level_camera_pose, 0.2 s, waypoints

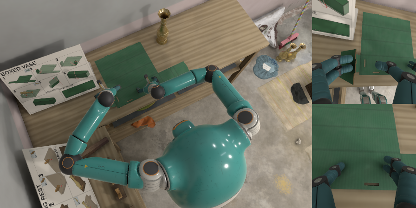R -25 1303 540, -27 81 52, 85 -6 53, 93, tips 0 -55 146, 12 54 147, -12 54 147. L -223 1184 449, -12 86 49, 87 -14 46, 46, tips 0 32 129, 12 -31 131, -12 -32 131. Base. Camera 1325, 2 95 30, 100 -3 0
R494826385473581552585494553093t500500500i500500500m500500500 L444796362488586549587486546046t500500500i500500500m500500500 B500500500

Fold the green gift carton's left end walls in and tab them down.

R494829385475582551584493553097t500496500m500500501 L433795357496583556585473545041t500497500i500504499m500504498
